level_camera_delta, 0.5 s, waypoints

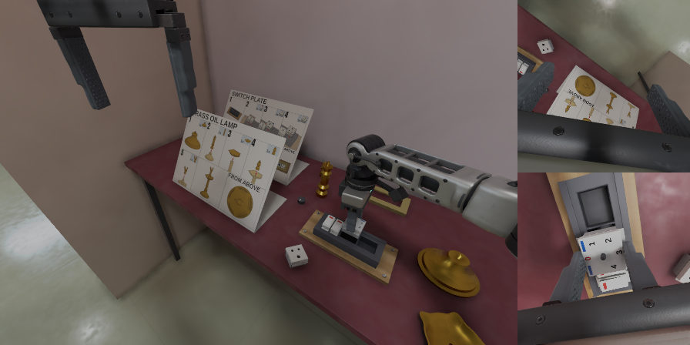R 256 445 387, 11 99 -9, -62 0 -78, 44. L -139 82 255, 0 100 0, -98 0 21, 110. Base. Head 12 36. Camera 542, 0 59 81, 100 0 0

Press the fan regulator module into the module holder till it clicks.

R499521501500499500490 L500500500 B500500500
